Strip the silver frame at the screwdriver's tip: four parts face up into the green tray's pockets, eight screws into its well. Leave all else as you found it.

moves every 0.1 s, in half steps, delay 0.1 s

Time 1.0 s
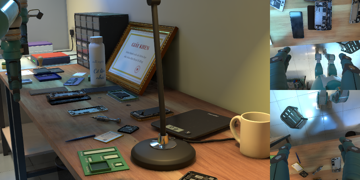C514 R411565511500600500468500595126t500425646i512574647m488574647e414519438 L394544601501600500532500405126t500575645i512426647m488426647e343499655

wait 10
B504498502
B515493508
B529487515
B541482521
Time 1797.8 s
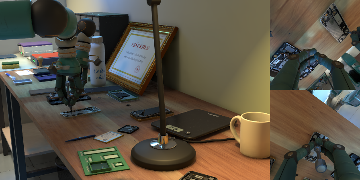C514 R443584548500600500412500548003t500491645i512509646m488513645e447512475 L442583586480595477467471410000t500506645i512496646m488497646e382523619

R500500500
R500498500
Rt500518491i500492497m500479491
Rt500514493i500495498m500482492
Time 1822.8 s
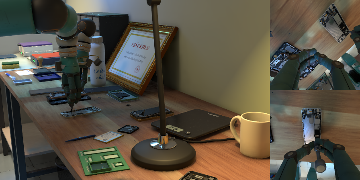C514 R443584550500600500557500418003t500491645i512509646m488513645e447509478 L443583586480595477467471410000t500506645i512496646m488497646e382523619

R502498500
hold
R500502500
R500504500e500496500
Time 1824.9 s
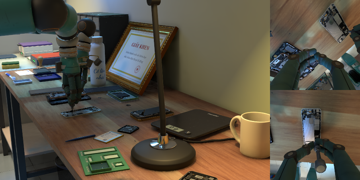C514 R443584550500600500557500418003t500491645i512509646m488513645e447509478 L442583586480595477467471410000t500506645i512496646m488497646e382523619

hold
R498500500
R498498500
hold
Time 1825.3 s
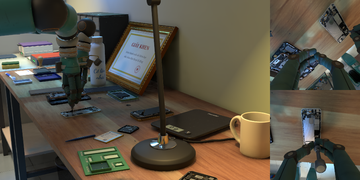C514 R443584550500600499557500418003t500491645i512509646m488513645e447509478 L442583586480595477467471410000t500506645i512496646m488497646e382523619

R500498502t500515492i500495498m500482492
R500500502t500514493i500496498
R500502500
R500504500
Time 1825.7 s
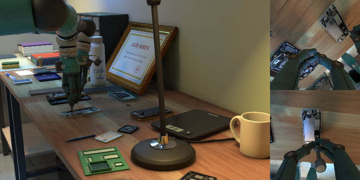C514 R443584551500600500557500418004t500490645i512509646m488513645e447509478 L443583586480595477467471410000t500506645i512496646m488497646e382523619

R500504500
hold
Rt500517492i500493498m500481492
Rt500519490i500492497m500479490
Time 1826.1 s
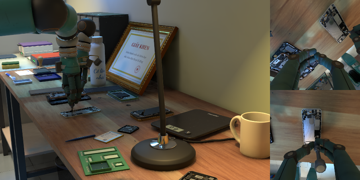C514 R443584551500600500557500418004t500490645i512509646m488513645e447509478 L442583586480595477467471410000t500506645i512496646m488497646e382523619

Rt500521489i500490496m500478489
hold
hold
hold
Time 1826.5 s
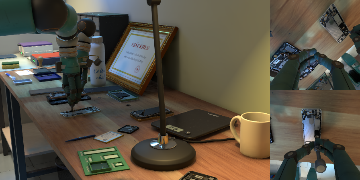C514 R443584551500600500557500418003t500491645i512509646m488513645e447509478 L442583586480595477467471410000t500506645i512496646m488497646e382523619

hold
hold
hold
hold
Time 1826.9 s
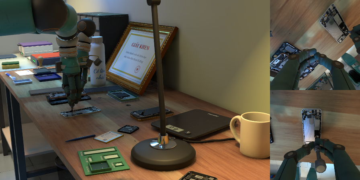C514 R443584551500600500557500418003t500491645i512509646m488513645e447509478 L442583586480595477467471410000t500506645i512496646m488497646e382523619

hold
hold
hold
R500500500
R500496500
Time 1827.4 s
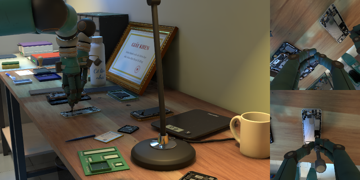C514 R443584551500600500557500418003t500491645i512509646m488513645e447509478 L442583586480595477467471410000t500506645i512496646m488497646e382523619

R500488500t500518491i500492497m500479491
R500480500500492500500t500514493i500496498m500483492
R498484500500458500500
R496494499500418500500e500498498
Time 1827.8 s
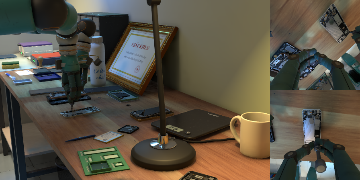C514 R443582551500600499559500419003t500490645i512509646m488513645e447508478 L443583586480595477467471410000t500506645i512496646m488497646e382523619

R496500499500398500500i500495498
R498500498500396500500t500517492i500493498m500481492
R498502498500396500500t500519490i500491496m500479490e500500500
R498500498500394500500t500521489i500489496m500478489
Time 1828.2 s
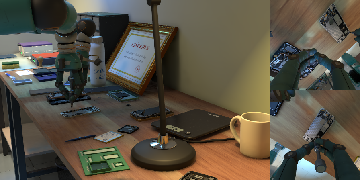C514 R442581550500600500599500483004t500491645i512509646m488513645e447508477 L443583586480595477467471410000t500506645i512496646m488497646e382523619

R497500496498394500500i500490496
R497500496498396500500
R497500496500396502500e501502494
R499500496500396502500
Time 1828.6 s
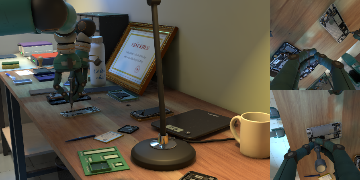C514 R442581550500600500582500557003t500491645i512509646m488513645e447509477 L443583586480595477467471410000t500506645i512496646m488497646e382523619

R501500496500394500500
R501500496500394500500e500500500
R501500496500394500500
R502498498500396500500
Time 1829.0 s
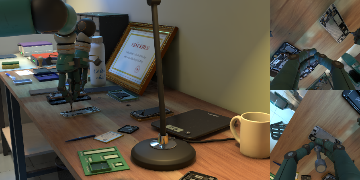C514 R442582549500600500528500596003t500491645i512509646m488513645e447510476 L443583586480595477467471410000t500506645i512496646m488497646e382523619

R502500498500396500500e500500500
R504500499500394500500
R504500499500394500500
R504500499500394500500
